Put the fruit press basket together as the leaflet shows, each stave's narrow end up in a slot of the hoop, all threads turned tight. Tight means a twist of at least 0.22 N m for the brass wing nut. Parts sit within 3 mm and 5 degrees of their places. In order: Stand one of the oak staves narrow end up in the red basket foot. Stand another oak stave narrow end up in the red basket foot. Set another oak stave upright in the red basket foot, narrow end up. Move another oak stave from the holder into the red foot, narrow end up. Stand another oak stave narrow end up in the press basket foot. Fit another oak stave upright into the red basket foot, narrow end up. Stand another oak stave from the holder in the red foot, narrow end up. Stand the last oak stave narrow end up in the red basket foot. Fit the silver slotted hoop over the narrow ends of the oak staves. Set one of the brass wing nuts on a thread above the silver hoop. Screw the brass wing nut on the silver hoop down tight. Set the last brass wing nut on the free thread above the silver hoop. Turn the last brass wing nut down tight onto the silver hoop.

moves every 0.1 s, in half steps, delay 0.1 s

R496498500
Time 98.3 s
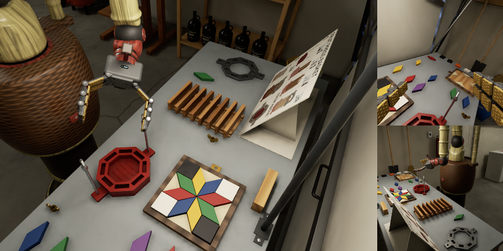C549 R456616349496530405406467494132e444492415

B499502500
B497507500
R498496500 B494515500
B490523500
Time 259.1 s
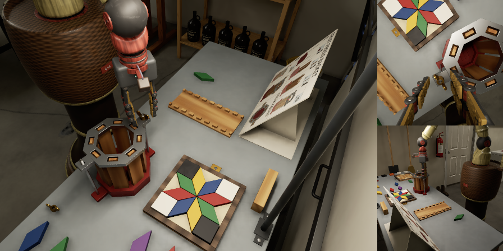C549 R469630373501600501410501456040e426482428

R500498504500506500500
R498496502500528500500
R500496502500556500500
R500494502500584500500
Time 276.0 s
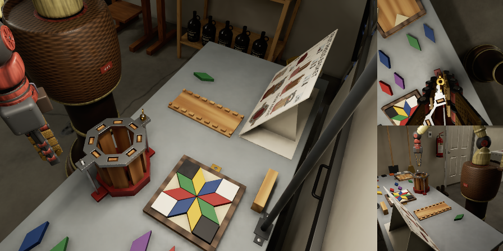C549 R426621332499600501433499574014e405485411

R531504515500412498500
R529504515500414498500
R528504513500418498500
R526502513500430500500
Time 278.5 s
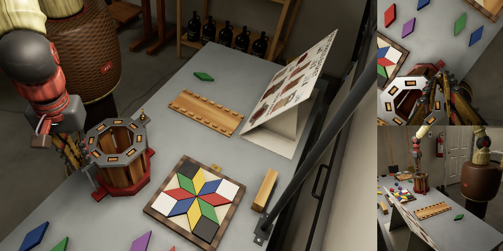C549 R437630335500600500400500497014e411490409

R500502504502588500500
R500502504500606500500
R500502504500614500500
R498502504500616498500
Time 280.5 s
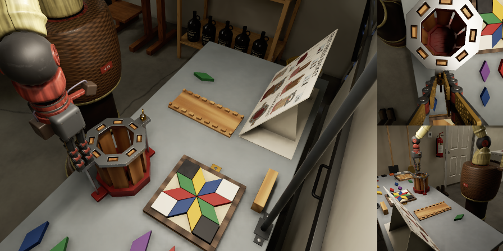C549 R436630335499600500569501428014e411490409

R500500506500618500500
R500500506500616498500
R500500506500616498500
R500500506500616500500
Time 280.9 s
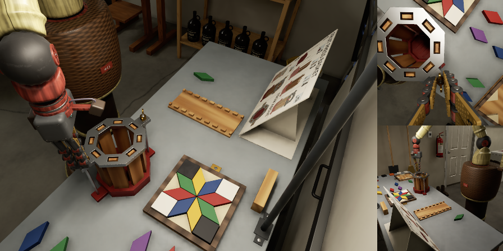C549 R437630335500600500504500400014e411490409

R502500506502616500500
R500500506502614500500
R500500504500600500500
R500500504500580500534
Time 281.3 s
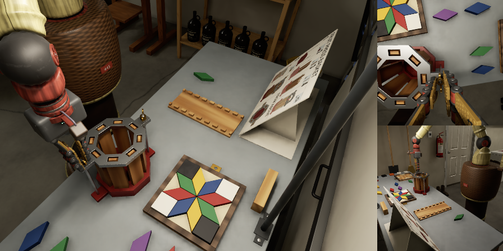C549 R437630335500600500425500433014e411490409

R500500506500548500500
hold
hold
R500498504
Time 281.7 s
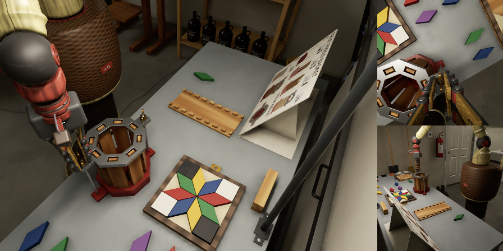C549 R437631336500600500413500450023e411490409

hold
hold
hold
hold
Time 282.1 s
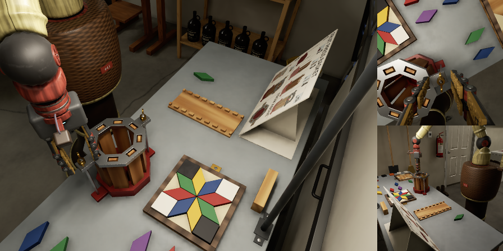C549 R437631336500600500413500450049e411490409

hold
R500496504500472500500
R498496504500442500500
R498496504500416500500
R498496502500402500500
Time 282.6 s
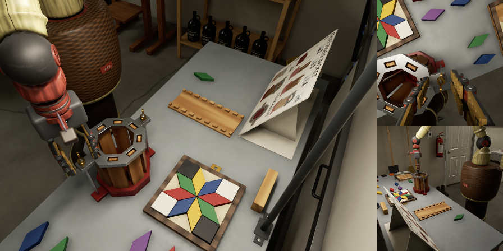C549 R437631336500600501430500429049e411490409

R498496502500394500500
R498496502500392498500
R498496504498392498500
R498494504498394500500
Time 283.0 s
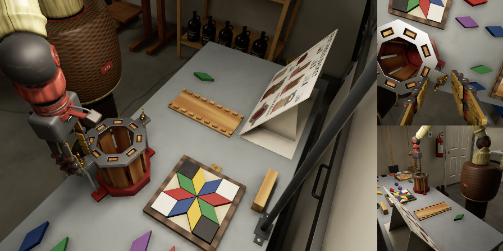C549 R436631336500600501498501400049e410490409

R498494502498394500500
R498496502500392500500
R498498502500392500500
R498496502500392500500
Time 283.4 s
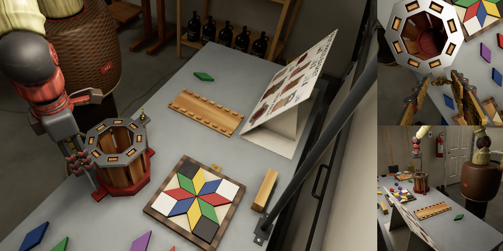C549 R436630336500600501568500427049e410490409

R498496500500392500500
R498496500500392500500
R498496502498394500500
R500494502498394500500
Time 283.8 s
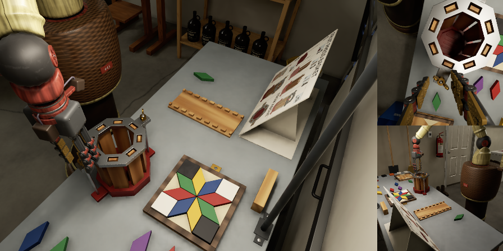C549 R436631335500600501600500495049e410490409

R500496502500392500500
R500496502500392500500
R500496502500392500500
R502496502498392498500
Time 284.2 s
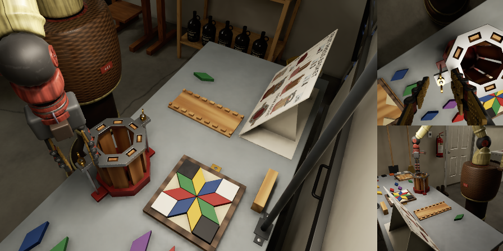C549 R436630335500600501575500566049e410490409

R502496502498392498500
R500496502500394500500
R500496502500394500500
R500496504498392500500
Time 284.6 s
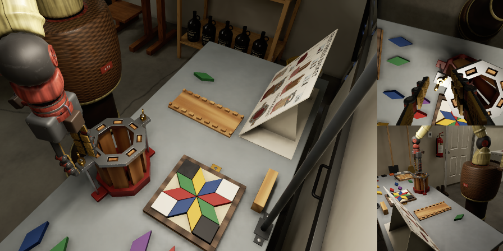C549 R436630335500600501508499600049e410491409

R500496504498392500500
R500494504498392500500
R502496504500392500500
R500496504500392500500
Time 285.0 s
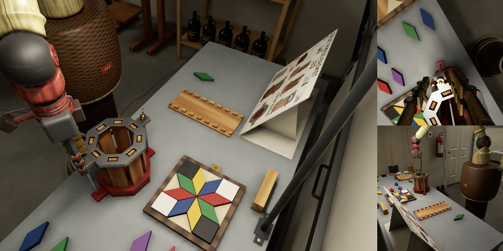C549 R437630335500600500436500576049e411490409

R500496504500394500500
R500496506498396498464
R500496506498408498500
R498496504500426500500
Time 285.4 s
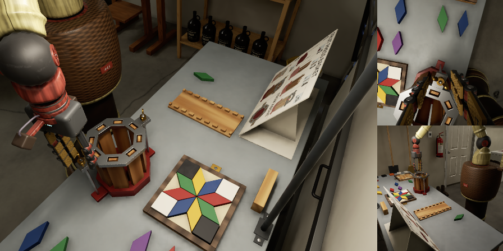C549 R437630335500600501402500520049e410490409

R498496502500456500500
hold
hold
R500496504500506500500
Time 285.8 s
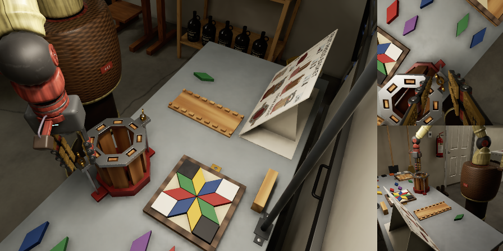C549 R437630335501600501401501485029e410490409

R500496504500528500500
R500496502500556500500
R500494502500582500500
R500494502500600502500
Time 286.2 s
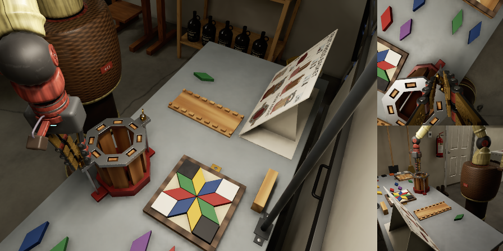C549 R437630335501600501400501504015e410490409

R498494502500606502500
R498496502500608500500
R498496504500608500500
R498496504500608500500
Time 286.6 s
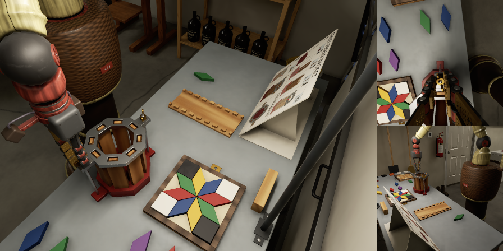C549 R437630335500600500436500577015e410490409

R498496504502608500500
R498496504502610500500
R498496504500610500500
R498496504500608500500
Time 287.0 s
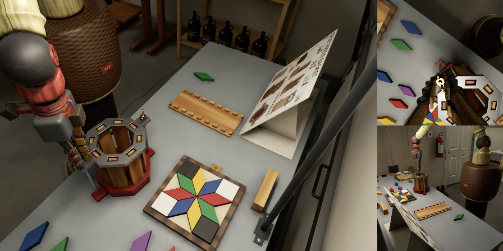C549 R437630335500600501499499600015e410490409

R498496504502608500500
R498496504502608500500
R498496504502608500500
R498496506500608500500
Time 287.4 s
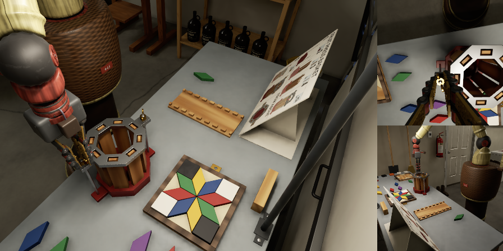C549 R437630335500600500576500565015e410490409

R498496506500608500500
R498496506502608500500
R500496506502608500500
R500496506502608500500
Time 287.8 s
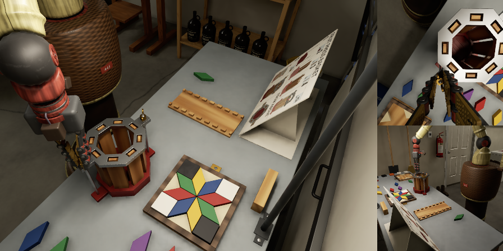C549 R436630335500600500600500504015e410490409

R500496506500608500500
R500496506500608500500
R500496504500608500500
R500496504502608500500
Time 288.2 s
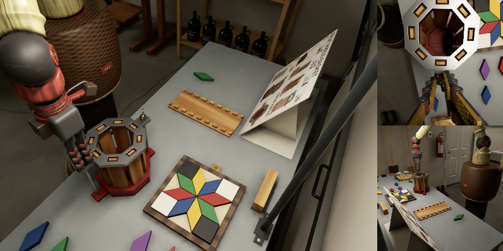C549 R436630335500600500567500426015e410490409

R500496504502608500500
R500496504500608500500
R500496504500610500500
R500496504500610500500
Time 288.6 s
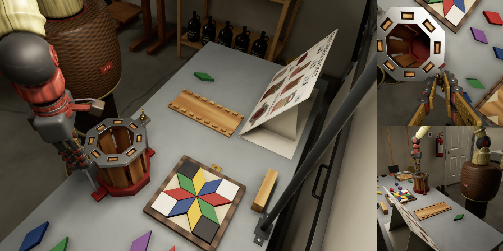C549 R437630335500600500496500400015e410490409

R500496504500608500500
R500496504500604500500
R500496504500592500500
R500496504500576500533
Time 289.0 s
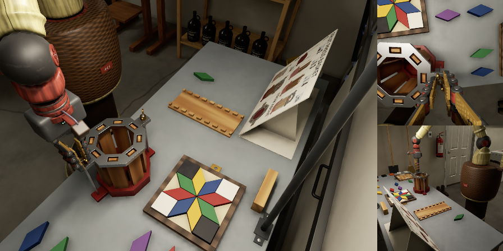C549 R437630335500600500428501430015e410490409

R500496504500544500500
R500496504500516500500
hold
hold
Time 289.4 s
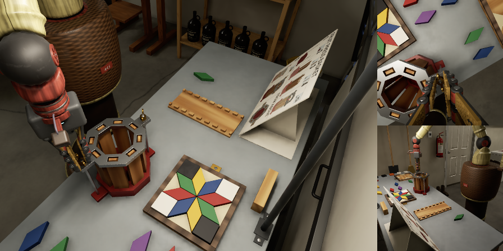C549 R437630335500600500412500452017e410490409

R498496502500500500500
hold
hold
hold
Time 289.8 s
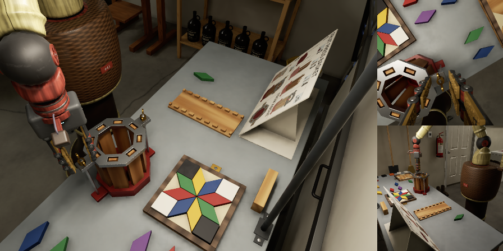C549 R437630335500600500412501452048e410490409

hold
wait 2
R500496504500472500500
R500496504500442500500
R500496502500416500500
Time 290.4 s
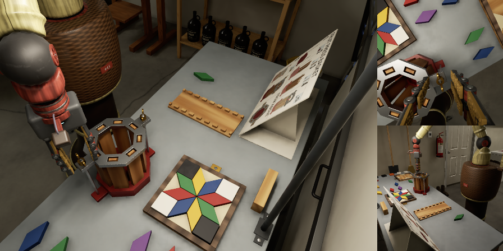C549 R437630336500600500416501446048e410490409

R500496502500402500500
R500496504498394500500
R500496504498392500500
R498494504500392500500
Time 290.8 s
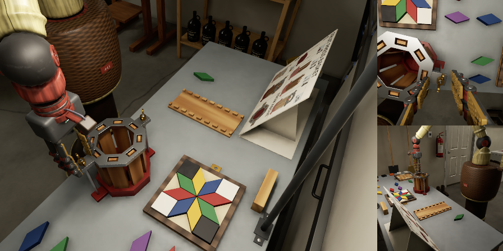C549 R437630336500600500476500403048e411490409

R498496502500392500500
R500496502500392498500
R500496504500392498500
R498496504500392500500
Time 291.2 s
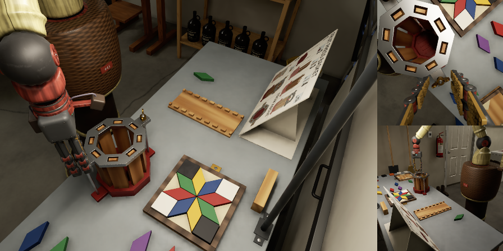C549 R437630336501600501551500414048e410490409

R498496504498392500500
R500496502498392500500
R500496502500392500500
R500496502500392500500
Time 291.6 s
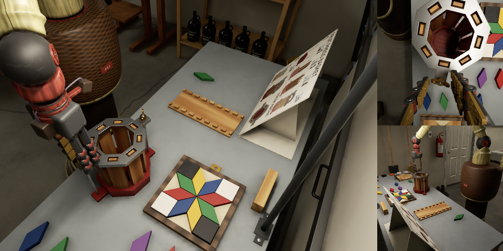C549 R437630336500600500597500475048e410490409

R498496502500392500500
R498496504498392500500
R500496504498392500500
R500496504500394500500
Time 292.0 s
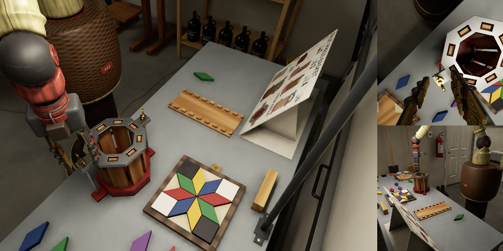C549 R436630335500600501591500541048e410490409

R500496502500394500500
R500496502500392500500
R500496502498392498500
R500496504498392498500
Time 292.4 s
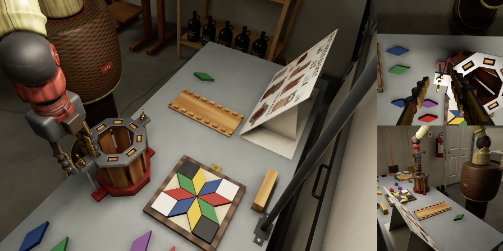C549 R437630335500600501527499596048e410490409

R498496504500392500500
R498496502500392500500
R500496502498392500500
R500496504498392500500
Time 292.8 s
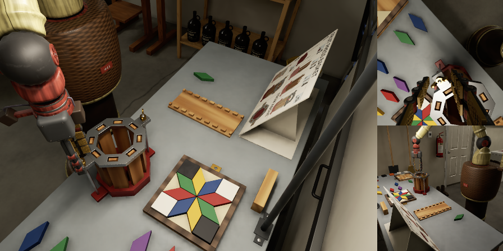C549 R437630335500600501461499592048e410490409

R500496504498392500500
R500496502500392500500
R500496502500396500465
R500496502500408500500
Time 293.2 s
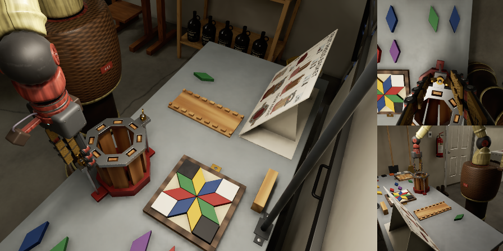C549 R437630335500600501404500529048e411490409

R500496504500426498500
R500496504500456498500
R498496504
R498496504
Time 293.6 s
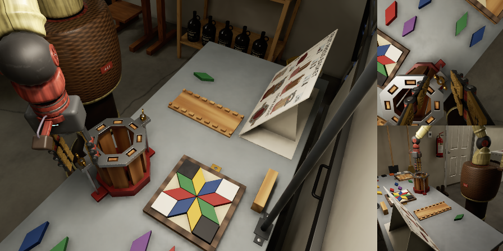C549 R437630335501600501401501485043e410490409

R498496504498504500500
R500496502498528500500
R502496502500556500500
R502494500500584500500
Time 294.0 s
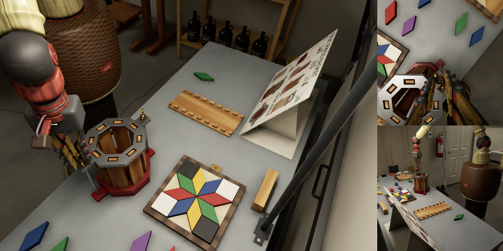C549 R437630336501600500400501498016e410490409

R500494500500600500500
R500494500500608500496
R498494500500608500500
R498494502500608502500
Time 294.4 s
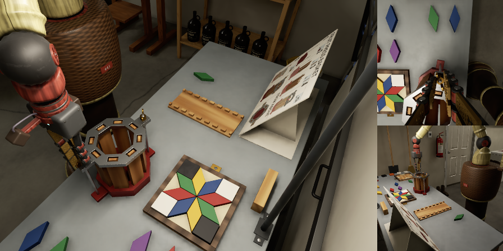C549 R437630336501600500417500556016e410490409

R498494502500608502500
R498496502500608500500
R498496502500608500500
R496496504500608500500
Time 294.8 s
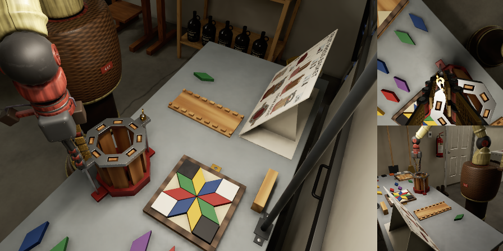C549 R437630335500600500489500599016e410490409

R496496504502608500500
R496496504502608500500
R496496506502608500500
R498496506500610500500
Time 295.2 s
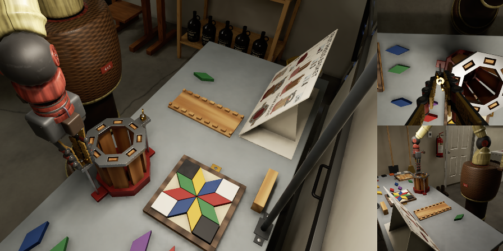C549 R437630335500600501561499579015e410490409

R498496506500610500500
R500496506500608500500
R500496506502608500500
R500496506502608500500
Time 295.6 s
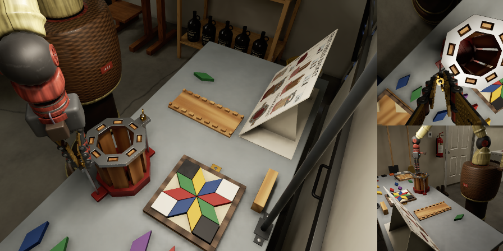C549 R436630335500600500599500513015e410490409

R500496506502608500500
R500496506500608500500
R500496506500608500500
R500496506500608500500
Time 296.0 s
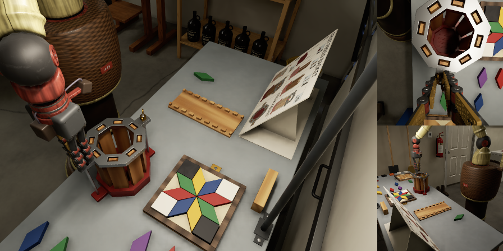C549 R436630335500600501580500440015e410490409

R500496506500608500500
R500496506500608500500
R500496506500608500500
R500496504500608500500
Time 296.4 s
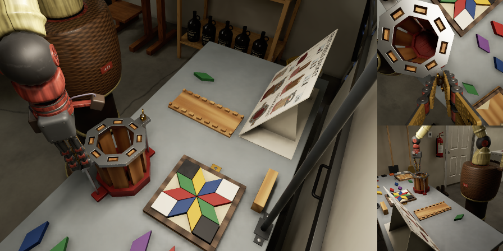C549 R436630335500600500515500401015e410490409

R500496504502608500500
R500496504502610500500
R500496504500606500500
R500496504500594500500
